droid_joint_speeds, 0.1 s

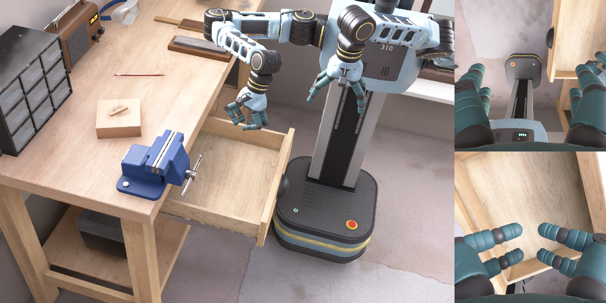R joints 88 77 -78 125 -103 96 -24, 440 -329 926, 27 -17 -95, -34 -94 8, 16, tips 19 -16 109, 19 16 109, -19 16 109, -19 -16 109. L joints 129 -17 -106 32 -46 107 -39, 468 -80 1125, 0 0 -100, 0 -100 0, 112, tips 19 66 131, 19 -66 131, -19 -66 131, -19 66 131. Torso joints 594. Camera 1509 -105 1911, -69 -17 -71, -29 96 5

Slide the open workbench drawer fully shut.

[-0.13, -0.57, -0.05, 0.15, 0.01, 0.07, 0.55, 0.86, 0.000, 0.000, 0.000, 0.000, 0.000, 0.000, 0.000, 0.000, 0.000, 0.000, 0.000, 0.000, 0.00, 0.00, 0.00, 0.01, 0.00, 0.00, 0.00, 0.00, 0.000, 0.000, 0.000, 0.000, 0.000, 0.000, 0.000, 0.000, 0.000, 0.000, 0.000, 0.000, 0.000]
